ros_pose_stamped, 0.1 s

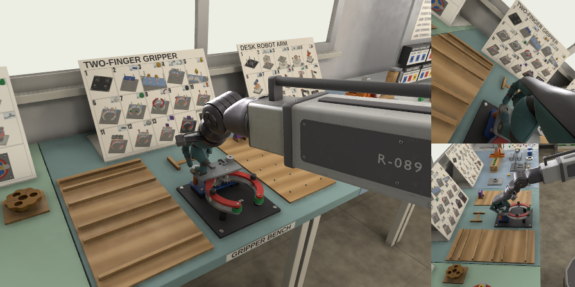R 684 97 65, 1 1 -100, 100 -8 1, 0, tips 11 35 104, 20 62 104, 7 33 70, -8 28 64, -17 31 56. Base. Camera 83 401 510, 75 -45 -48, -49 -87 5
pose: {position: {x: 0.6844, y: 0.0970, z: 0.0648}, orientation: {x: 0.734, y: 0.679, z: 0.005, w: 0.000}}
gripper: {position: 0.0000}
thumb: {thumb_x: 0.0107, thumb_y: 0.0350, thumb_z: 0.1045}
index: {index_x: 0.0198, index_y: 0.0617, index_z: 0.1040}
middle: {middle_x: 0.0072, middle_y: 0.0325, middle_z: 0.0696}
ring: {ring_x: -0.0077, ring_y: 0.0283, ring_z: 0.0643}
little: {little_x: -0.0171, little_y: 0.0315, little_z: 0.0565}
base: {forward: 0.0000, left: 0.0000, turn_left: 0.000}

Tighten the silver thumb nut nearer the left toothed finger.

pose: {position: {x: 0.6842, y: 0.0909, z: 0.0639}, orientation: {x: 0.737, y: 0.676, z: 0.004, w: -0.001}}
thumb: {thumb_x: 0.0105, thumb_y: 0.0342, thumb_z: 0.1046}
index: {index_x: 0.0196, index_y: 0.0626, index_z: 0.1041}
middle: {middle_x: 0.0070, middle_y: 0.0322, middle_z: 0.0700}
ring: {ring_x: -0.0077, ring_y: 0.0283, ring_z: 0.0633}
little: {little_x: -0.0165, little_y: 0.0311, little_z: 0.0580}
base: {forward: 0.0000, left: -0.0001, turn_left: -0.001}
